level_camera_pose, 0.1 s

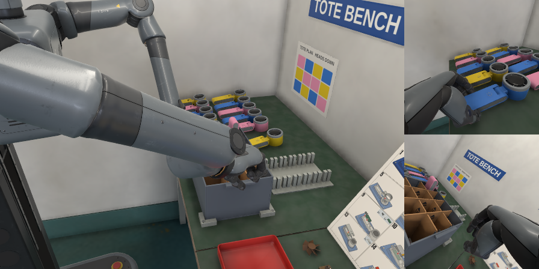R 99 439 552, 27 94 22, 74 -35 58, 18, tips 17 29 123, 25 64 124, 6 64 124, -13 41 66. L -75 602 1049, 50 86 13, 22 2 -98, 34, tips 16 -22 123, 26 -73 125, 6 -73 124, -13 -40 64. Base. Camera 1403, 0 50 87, 100 1 0
R525610388527594522574465558018t500500500i500500500m500500500r500500500 L481651512550586513522502402034t500500500i500500500m500500500r500500500 B500500500

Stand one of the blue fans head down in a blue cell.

Rr500500499 L481646512550586512522501402019t503470491i499518496m500515495r500500497
